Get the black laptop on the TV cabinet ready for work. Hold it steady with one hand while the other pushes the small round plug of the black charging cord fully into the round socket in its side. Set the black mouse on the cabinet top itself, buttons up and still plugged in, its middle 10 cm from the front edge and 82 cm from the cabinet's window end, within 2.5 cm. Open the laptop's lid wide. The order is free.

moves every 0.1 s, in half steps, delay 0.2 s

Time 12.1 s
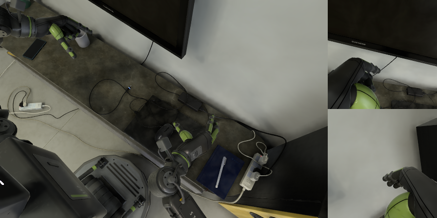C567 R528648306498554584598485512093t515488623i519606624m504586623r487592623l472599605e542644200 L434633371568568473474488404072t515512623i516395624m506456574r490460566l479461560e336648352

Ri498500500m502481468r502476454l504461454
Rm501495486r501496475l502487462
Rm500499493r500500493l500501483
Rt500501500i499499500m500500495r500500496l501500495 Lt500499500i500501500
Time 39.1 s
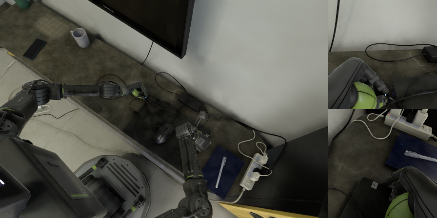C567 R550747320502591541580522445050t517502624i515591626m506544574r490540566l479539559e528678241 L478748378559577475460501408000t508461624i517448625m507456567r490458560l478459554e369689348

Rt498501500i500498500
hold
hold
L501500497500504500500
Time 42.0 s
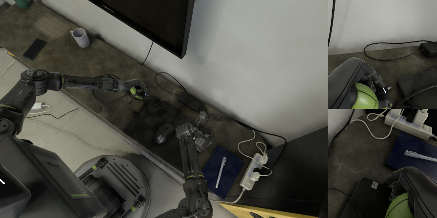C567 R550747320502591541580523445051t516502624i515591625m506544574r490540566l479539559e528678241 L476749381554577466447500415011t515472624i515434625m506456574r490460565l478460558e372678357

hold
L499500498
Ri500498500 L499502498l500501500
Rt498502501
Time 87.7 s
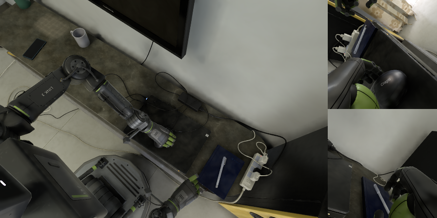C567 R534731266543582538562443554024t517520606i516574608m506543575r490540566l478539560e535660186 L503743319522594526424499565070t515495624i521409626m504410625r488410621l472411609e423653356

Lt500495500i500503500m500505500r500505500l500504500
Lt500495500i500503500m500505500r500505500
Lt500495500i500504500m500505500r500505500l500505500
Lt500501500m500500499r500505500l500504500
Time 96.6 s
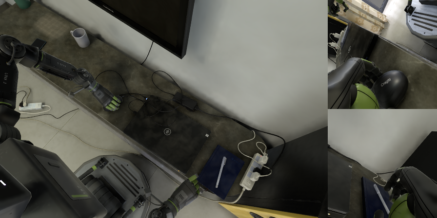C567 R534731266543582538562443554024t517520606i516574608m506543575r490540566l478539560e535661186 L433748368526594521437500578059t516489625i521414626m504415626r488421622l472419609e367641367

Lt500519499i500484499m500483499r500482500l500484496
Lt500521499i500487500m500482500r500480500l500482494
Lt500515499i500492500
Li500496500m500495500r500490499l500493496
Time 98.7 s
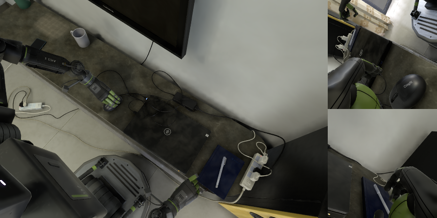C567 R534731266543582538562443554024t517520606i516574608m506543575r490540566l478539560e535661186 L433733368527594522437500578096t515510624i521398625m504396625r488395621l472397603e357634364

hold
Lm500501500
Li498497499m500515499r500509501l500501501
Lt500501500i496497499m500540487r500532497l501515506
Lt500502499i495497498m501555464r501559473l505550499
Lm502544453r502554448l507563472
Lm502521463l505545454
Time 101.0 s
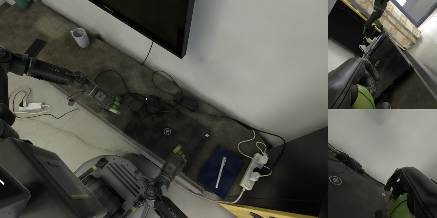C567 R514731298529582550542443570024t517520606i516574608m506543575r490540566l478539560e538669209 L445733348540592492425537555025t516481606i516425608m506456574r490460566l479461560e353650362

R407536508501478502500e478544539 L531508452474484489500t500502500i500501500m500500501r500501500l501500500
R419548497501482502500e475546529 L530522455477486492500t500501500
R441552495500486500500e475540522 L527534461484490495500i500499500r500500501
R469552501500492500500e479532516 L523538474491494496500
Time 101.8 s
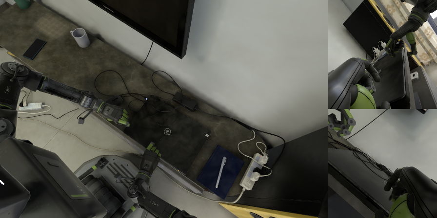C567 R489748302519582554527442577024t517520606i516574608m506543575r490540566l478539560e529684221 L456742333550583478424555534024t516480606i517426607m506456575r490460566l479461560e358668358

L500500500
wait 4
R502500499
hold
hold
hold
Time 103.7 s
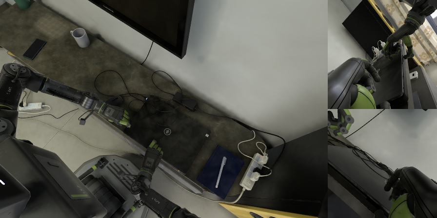C567 R492749305519582554527443577025t517520606i516574608m506543575r490540566l478539560e529684222 L456743333550584478424555534024t516480606i517426607m506456575r490460566l479461560e358669358

Rt499500500
hold
hold
hold
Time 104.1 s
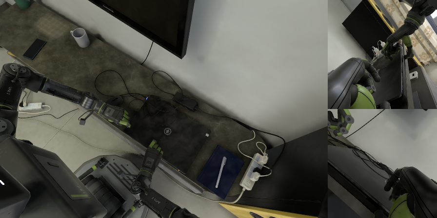C567 R492749305519582554527443577025t517520606i516574608m506543575r490540566l478539560e529684222 L456743333550584478424555534024t516480606i517426607m506456575r490460566l479461560e358669358

hold
R503498501500498500500
R504496503
R503492501
R500490500
R500488500
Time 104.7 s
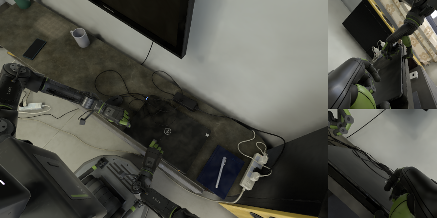C567 R492749306518582554527443577025t516519606i516574608m506543575r490540566l478539560e530683222 L456743333550584478424555534024t516480606i517426607m506456575r490460566l479461560e358669358

R501488502
R503490501
R503490501
R503488501
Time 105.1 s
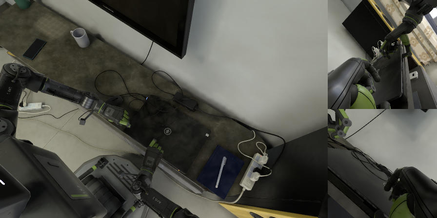C567 R492747306518582554527443577025t516519606i516574608m506543575r490540566l478539560e530683222 L456743333550584478424555534024t516480606i517426607m506456575r490460566l479461560e358669358

R502486504
R502484504t500501500
R500486500
hold
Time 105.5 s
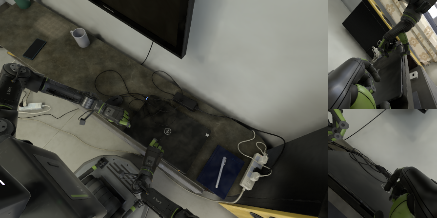C567 R493744306518582554527442577025t516519606i516574608m506543575r490540566l478539560e531681221 L456743333550584478424555534024t516480606i517426607m506456575r490460566l479461560e358669358

hold
hold
Ri502497502m500498501
Rm500501504
Rm499501504
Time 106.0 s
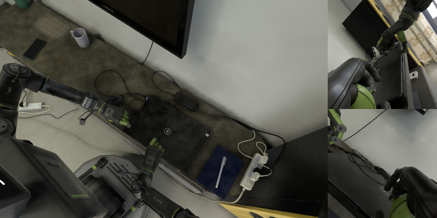C567 R493743306518582554527443577025t516520606i516574608m506543575r490540566l478539560e531681221 L456743333550584478424555534024t516480606i517426607m506456575r490460566l479461560e358669358

Ri502497501m499501504
Ri502497501m499502504
Ri502497501m500502504
Ri502497501m500502504
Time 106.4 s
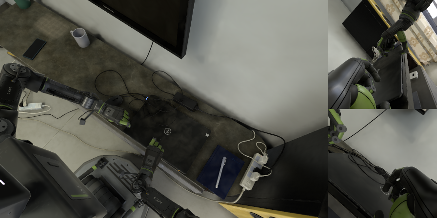C567 R493743306518582554527443577023t517520606i519571610m505544579r490540566l478539560e531681221 L456743333550584478424555534024t516480606i517426607m506456575r490460566l479461560e358669358

Ri501497501m500502504
Ri501497501m500502504
Ri500497501m500502504
Ri500497501m500502504
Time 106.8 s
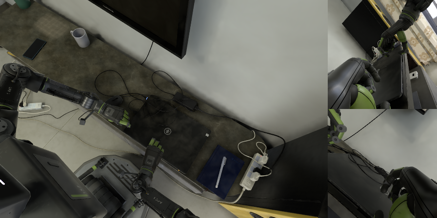C567 R493743306518582554527443577022t517520606i521567611m505546585r490540566l478539560e531681221 L456743333550584478424555534024t516480606i517426607m506456575r490460566l479461560e358669358

Rm500503504
Ri500499501m500503504
R494504497i500500501m500503504
R488508495i500500501m500503504
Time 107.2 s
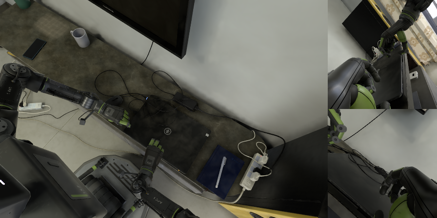C567 R493743306518582554527443577022t517520606i521564612m505549590r490540566l478539560e531681221 L456743333550584478424555534024t516480606i517426607m506456575r490460566l479461560e358669358

R486514496i500501502m499503504e492510511
R488518499m500503504
R491516505m500504504
R497512508i500501502m500504504
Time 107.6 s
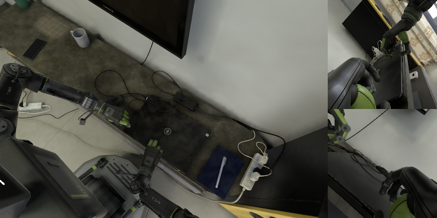C567 R490745306518582554527443577024t517520606i521564614m505553595r490540566l478539560e530683223 L456743333550584478424555534024t516480606i517426607m506456575r490460566l479461560e358669358

R500506509i500502502m500504504
R504500507m500504504
R506498506i500502502m500504504
R506498506i500502501m500504503
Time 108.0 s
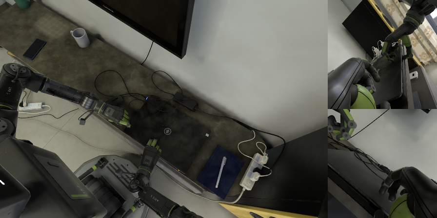C567 R490748307518582554527443577027t517520606i521566617m505558600r490540566l478539560e529685224 L456743333550584478424555534024t516480606i517426607m506456575r490460566l479461560e358669358

R505496504i500502501m500505503
R505494504i500502501m500505503
R504492503m500504503
R504490503
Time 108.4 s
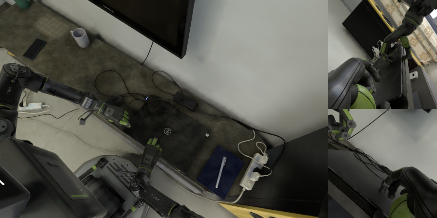C567 R490748308518582554527443578032t517519607i521568618m505563604r490540566l478539560e529684224 L456743333550584478424555534024t516480606i517426607m506456575r490460566l479461560e358669358

Ri500501501m500502502
Rt499501499i500501501m500501502
Ri500502501
Ri500502501m500501502
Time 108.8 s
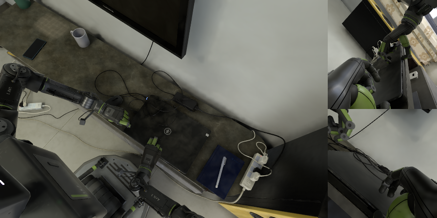C567 R490747308518582554527443578035t518518607i521570619m505567607r490540566l478539560e529684224 L456743333550584478424555534024t516480606i517426607m506456575r490460566l479461560e358669358

Ri501497501m500501502
hold
Rm500501502
Ri500497501
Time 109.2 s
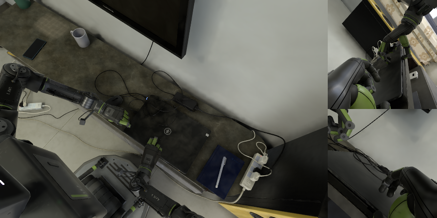C567 R490747308518582554527443578036t518518607i522570621m505568609r490540566l478539560e529684224 L456743333550584478424555534024t516480606i517426607m506456575r490460566l479461560e358669358

Ri500497501m500501502
Ri499497501m500501502
Ri499497501m500501502
Ri500497501m500502502
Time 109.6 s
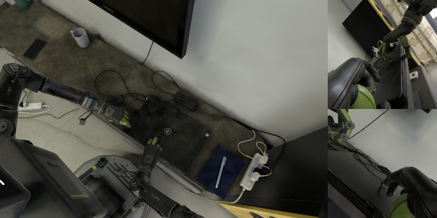C567 R490747308518582554527443578034t518518607i521565622m505569613r490540566l478539560e529684224 L456743333550584478424555534024t516480606i517426607m506456575r490460566l479461560e358669358

Ri500497500
Ri500497500m499502502
Ri500497500
Ri500497500m500501502
Ri500497500m500501502
Ri499497500m500501502
R504492503i499497500m500502502
R504490503i499497500m500502502
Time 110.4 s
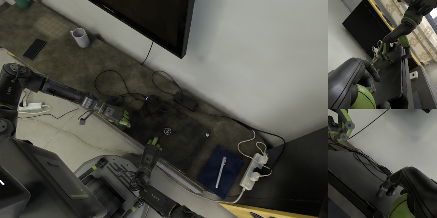C567 R490747308518582554527443578033t518518607i522560623m504572617r490540566l478539560e529684224 L456743333550584478424555534024t516480606i517426607m506456575r490460566l479461560e358669358

R504488503i500497500
R503486501i500497500m500502502
R501484502i500499501
R501482502i500501501m500502502
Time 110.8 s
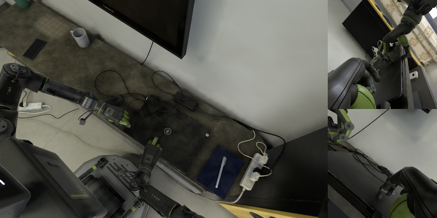C567 R490746308518582554527443578034t518517608i521556623m504575619r490540566l478539560e529684224 L456743333550584478424555534024t516480606i517426607m506456575r490460566l479461560e358669358

R501482502i500503501m500502502
R501482502i500503501
R501482502m500502502e507488505
R503484501m500502501
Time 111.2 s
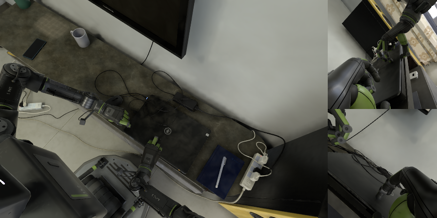C567 R491744308519582554527443577036t517517608i521557624m504577621r490540566l478539560e530683224 L456743333550584478424555534024t516480606i517426607m506456575r490460566l479461560e358669358

Ri500501501m500502501
Rm500502501
hold
Rm500502501
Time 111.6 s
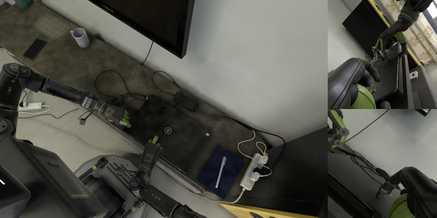C567 R491743309519582555527442577039t517517608i521559626m504581624r490540566l478539560e531682224 L456743333550584478424555534024t516480606i517426607m506456575r490460566l479461560e358669358

Rm500502501
Rm500502501 L503496494
Rm500502501 L507494487
Rm500501501 L510496488
L509498491
R498494501 L508498494
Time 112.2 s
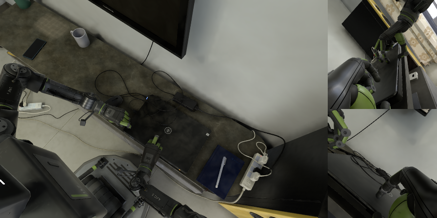C567 R491743309519582555527442577040t518517608i521559626m504583625r490540566l478539560e531682224 L457743332550584478424555534024t516480606i517426607m506456575r490460566l479461560e358669358

L506498494
R497494499 L504500498
R497494499 L501502497
L501504497
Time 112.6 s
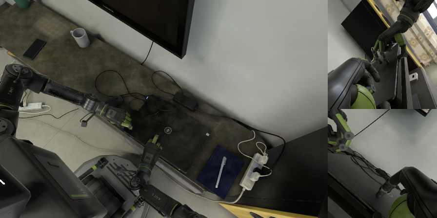C567 R491742309519582555527442577040t517517608i521559626m504583625r490540566l478539560e531682224 L458743331550584478424555534024t516480606i517426607m506456575r490460566l479461560e359670358

R497494499 L501506497
R496494500 L501506497
L501506497
hold
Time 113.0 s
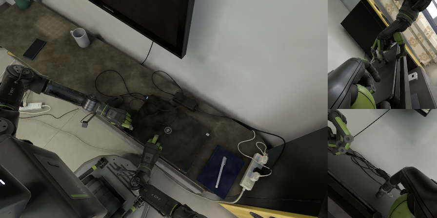C567 R490742309519582555527442577040t516517608i521559626m504583625r490540566l478539560e530682225 L459745330550584478424555534024t516480606i517426607m506456575r490460566l479461560e360671357

hold
L501498497
hold
hold
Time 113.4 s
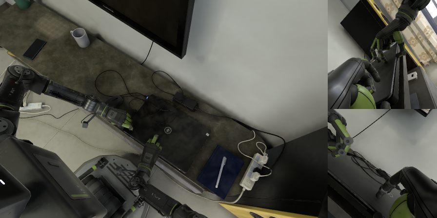C567 R490742309519582555527442577040t516517608i521559626m504583625r490540566l478539560e530682225 L459745330550584478424555534024t516481606i517426607m506456575r490460566l479461560e360672357

R500492500 L501494497
L501490497
R501494502 L503490496
L503492496t501500500
R499496503 L503494496
L503498496t501499499
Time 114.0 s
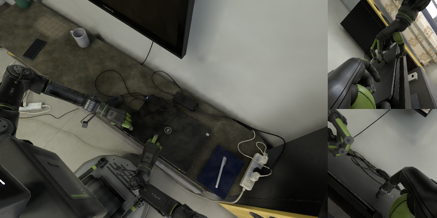C567 R490742309518582555527442577040t516517608i521559626m504583625r490540566l478539560e530682225 L459744330550584478424555534025t516481607i517426607m506456575r490460566l479461560e360671357

R498494501 L503502496
R498492501 L503506496
L502506495t501499500
R497490504 L502508495
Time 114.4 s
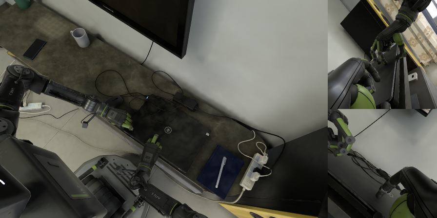C567 R490742310519582555527442577040t515516609i521559626m504583625r490540566l478539560e530682225 L459744330550584478424555534025t516481606i517426607m506456575r490460566l479461560e360671357

hold
hold
hold
Lt501501501
